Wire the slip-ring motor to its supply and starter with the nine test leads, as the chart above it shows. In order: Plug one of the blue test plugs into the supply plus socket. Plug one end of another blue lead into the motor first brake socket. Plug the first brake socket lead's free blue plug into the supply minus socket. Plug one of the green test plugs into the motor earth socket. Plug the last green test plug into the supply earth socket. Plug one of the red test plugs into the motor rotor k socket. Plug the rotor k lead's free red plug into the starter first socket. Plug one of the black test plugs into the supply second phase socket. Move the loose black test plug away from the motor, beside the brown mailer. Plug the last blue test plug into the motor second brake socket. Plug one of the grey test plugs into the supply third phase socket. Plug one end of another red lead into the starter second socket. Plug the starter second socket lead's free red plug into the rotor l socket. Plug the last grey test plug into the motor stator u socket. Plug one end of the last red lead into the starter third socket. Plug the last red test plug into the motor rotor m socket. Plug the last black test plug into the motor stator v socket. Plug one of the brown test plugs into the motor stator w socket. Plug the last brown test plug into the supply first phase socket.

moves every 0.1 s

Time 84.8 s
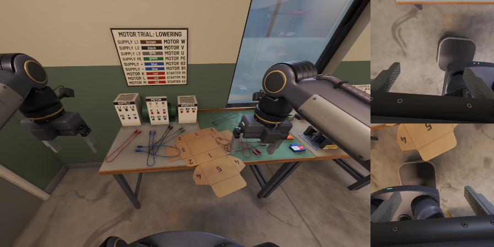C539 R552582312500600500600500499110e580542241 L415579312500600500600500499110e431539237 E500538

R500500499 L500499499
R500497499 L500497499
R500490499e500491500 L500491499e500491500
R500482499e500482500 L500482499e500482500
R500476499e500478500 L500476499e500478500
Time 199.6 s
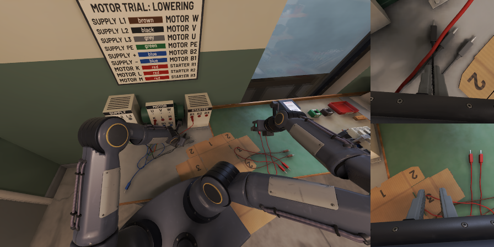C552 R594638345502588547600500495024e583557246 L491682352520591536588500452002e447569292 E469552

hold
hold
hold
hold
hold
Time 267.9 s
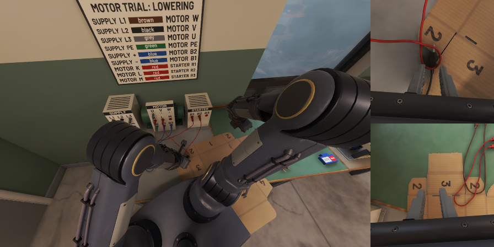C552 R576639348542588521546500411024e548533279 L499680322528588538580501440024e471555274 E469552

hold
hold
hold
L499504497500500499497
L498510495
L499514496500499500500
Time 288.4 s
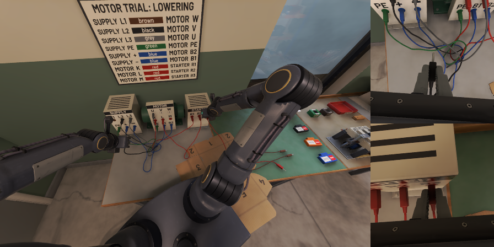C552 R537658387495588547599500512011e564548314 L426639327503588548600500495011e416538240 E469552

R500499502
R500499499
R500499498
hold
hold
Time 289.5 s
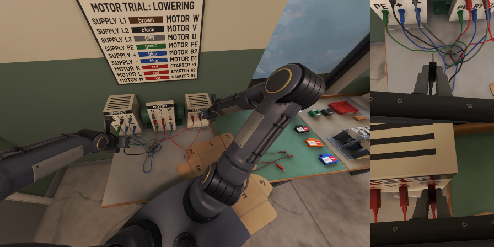C552 R537658385494587549599500513011e564547310 L426639326503588547600499495011e417538238 E469552

R501498497500500500513
hold
hold
hold
hold
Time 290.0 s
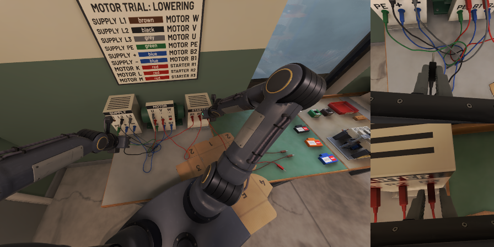C552 R537658385494587549599500512024e564547310 L426639326503588547600500495011e416538238 E469552

hold
R499499499
R500494496
R501488492
R504478486500502500500
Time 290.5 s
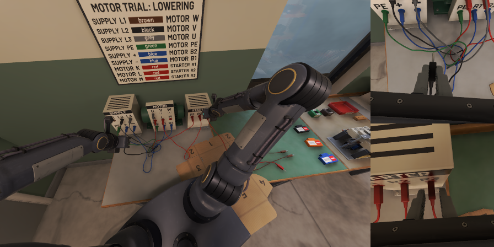C552 R538654382494587549599500512024e563545307 L426639326503588547600500495011e416538238 E469552

R508471481500504500500
R516479478500510500500
R524493479500516500500
R528502482500519500500
R529504484500520500500
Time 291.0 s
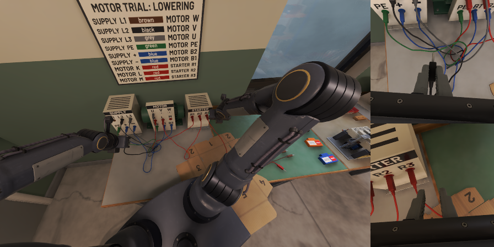C552 R549648373506587549599500487024e558538294 L426639327503588547600499495011e416538239 E469552

R529505483500520500500
R529505483499519500500
R529505483499520500500
R528505483500520500500
R528505482500519499500
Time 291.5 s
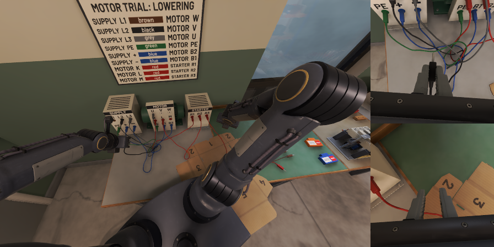C552 R564652364523587543588500453024e557538292 L426639327503588547600499495011e416538239 E469552

R528505482500519500500
R528505482500520500500
R528505482500520500500
R528505482500520500500
R528505482499520500500
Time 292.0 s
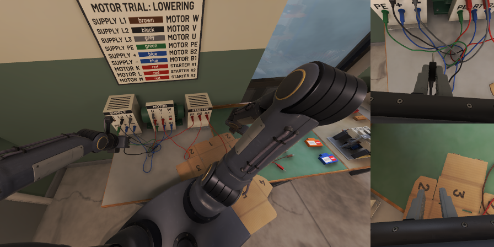C552 R579655355536587532566500425024e558538293 L426639327503588547600499495011e416538239 E469552

R528505482499519500500
R527505481500519500500
R527505481500519500500
R527505482500520500500
R527505482500520500500
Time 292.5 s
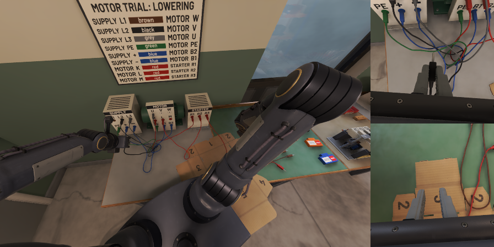C552 R593658346545588517535500406024e560539295 L426639327503588547600499495011e416538239 E469552

R527505481500519500500
R526505481500519500500e510505504
R526505481500519500500
R527505481500519500500
R525504482500519500500
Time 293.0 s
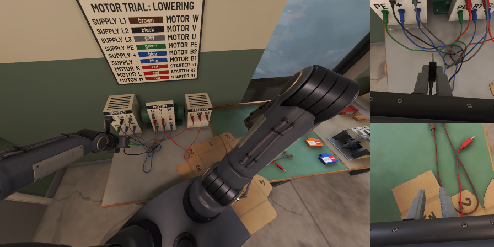C552 R607661336547588500500500400024e564542298 L426639327503588547600499495011e416538239 E469552

R525504482500519500500
R525505481500519500500
R525505481500520500500
R525505482500519500500
R525505482500519500500
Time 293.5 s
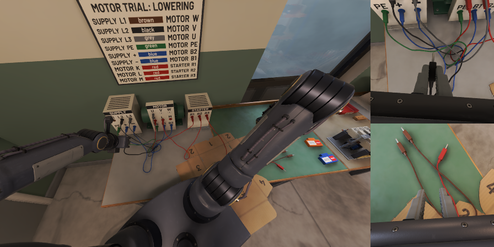C552 R621664327544588483464500407024e570546302 L426639327503588547600499495011e416538239 E469552

R525504481500519500500
R524504482500519500500
R524505482500519500500
R525506482500520499500e518514502
R524507482500518499500
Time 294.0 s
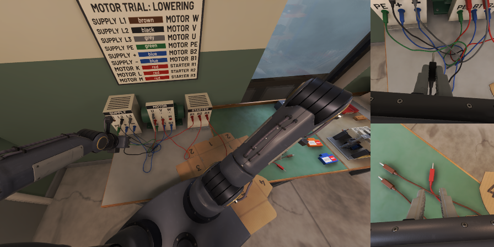C552 R633667319536588470436500423024e578553304 L426639327503588547600499495011e416538239 E469552

R522515481500516500500
R519522483501512500500
R512520488501507500500
R506514492
R502506496
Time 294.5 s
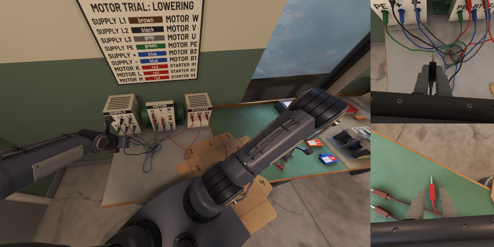C552 R641677311529588464423500437024e586561306 L426639327503588547600500495011e416538238 E469552

R500502498
hold
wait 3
R499499500
R499499501
hold
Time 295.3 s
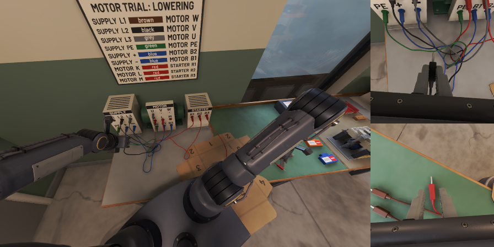C552 R641677312530588464423500436024e586561307 L426639327503588547600500495011e416538239 E469552

hold
hold
R501504497500500500497
R502510496
R502517496
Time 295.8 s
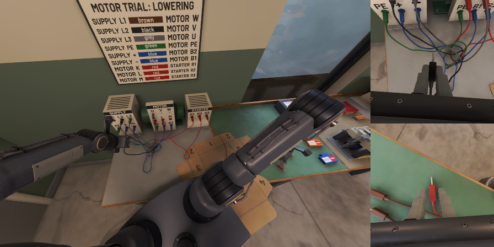C552 R642680311530588464423500436021e587563307 L426639327503588547600500495011e416538239 E469552

R501521497
R501519498
R500513499
R499506500
hold
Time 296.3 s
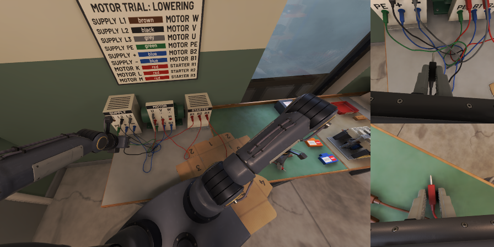C552 R642687311530588464423500436021e590569310 L426639327503588547600500495011e416538239 E469552

R500500499500500500500
R500500499500500500479
hold
hold
hold
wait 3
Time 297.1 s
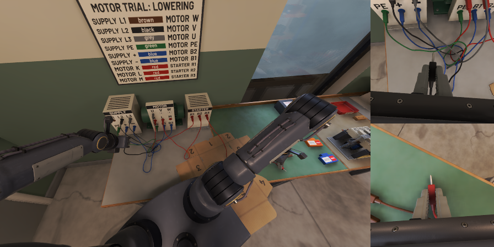C552 R643687311530588464423500436011e590569310 L426639327503588547600500495011e416538239 E469552

R501497495
R503492492
R507481490499499499500e497489489
R509471490498496498500e493483488
R506463493496491496500e484477492
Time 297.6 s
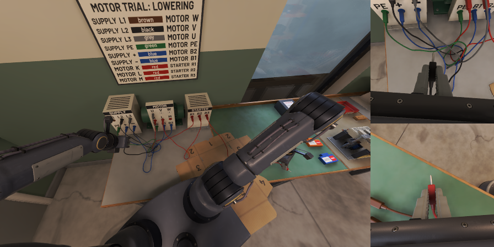C552 R645682308531588463424500435011e588564307 L426639327503588547600500495011e416537238 E469552

R501459499494488494500e477474496
R499455503493486492500e473473496
R499455504493486492500e474475493
R499460503494487493500
R500468503495490494500
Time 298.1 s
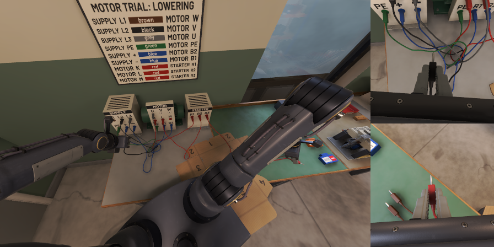C552 R645660309550579464441500419011e576550303 L426639327503588547600500495011e416538239 E469552

R500478502497493496500
R500486500498496497500
R499493499
hold
hold
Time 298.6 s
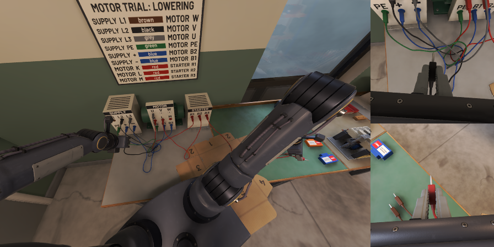C552 R645651310557574465448500414011e572547301 L426639327503588547600500495011e416538239 E469552

R500499499
R500499499501499500500
hold
R499499498500500500500
hold
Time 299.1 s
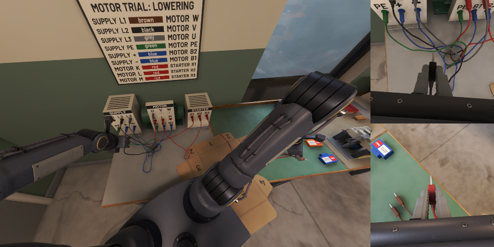C552 R645651310558574466449500414011e571547301 L426639327503588547600500495011e416538239 E469552

hold
R497498501500498500500
R494497504501495500500
R488496509501491501500
R482495512501487502500
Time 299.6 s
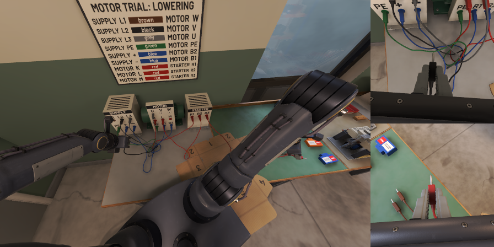C552 R643651312559575470455500411011e569545300 L426639327503588547600500495011e416538239 E469552

R477493516501484502500
R474493519501482502500
R473493519501481503500
R472493520501481503500
R472492520500481503500
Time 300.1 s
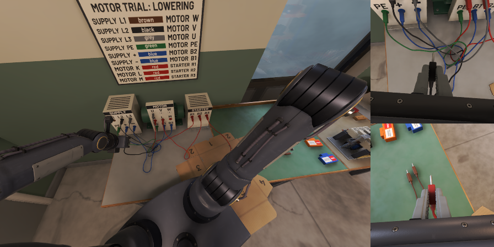C552 R630647322562578492486500401011e560539294 L426639327503588547600500495011e416538239 E469552

R472492519500481503500
R473493519500481503500
R472493519500480503500
R472493518500481502500
R471493518500481502500
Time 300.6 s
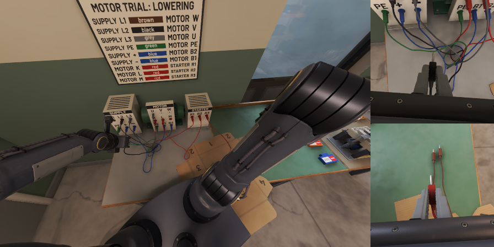C552 R615644333558581513522500402011e553535286 L426639327503588547600500495011e416538239 E469552

R469494517499481503500
R467495516499481503500
R465496514500481502500
R463496513499481502500
R461497512499481502500
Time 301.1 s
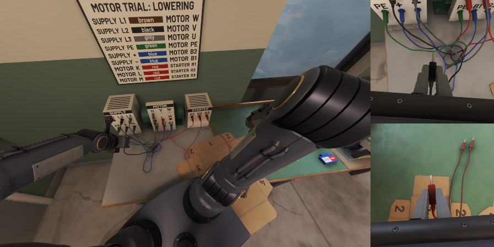C552 R599642341548583529551500414011e547533279 L426639327503588547600500495011e416538239 E469552

R460498511499481502500
R457499509499480502500e494498488
R456499508499480502500e496499489
R455500507498481502500e499500490
R455500507498481502500e503501491
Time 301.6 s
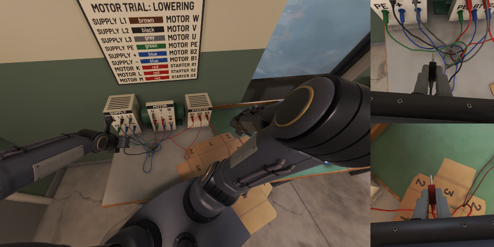C552 R577641347533585541578500438011e545532272 L426639327503588547600499495011e417538239 E469552

R455500507498480501500e506502493
R455500507498480501500
R454501507499481501500
R451501506499481501500
R446502505498482501500
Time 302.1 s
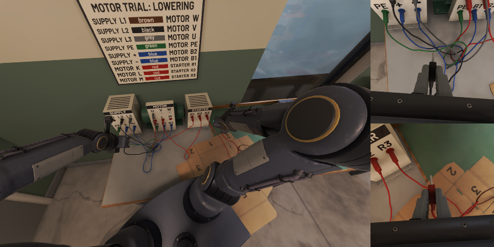C552 R549641352514587548596500473011e549533271 L426639327503588547600499495011e416538239 E469552

R445503505498484501500
R443504505499485501500
R444504504499487501500
R443505503500489501500
R444506503500492501500
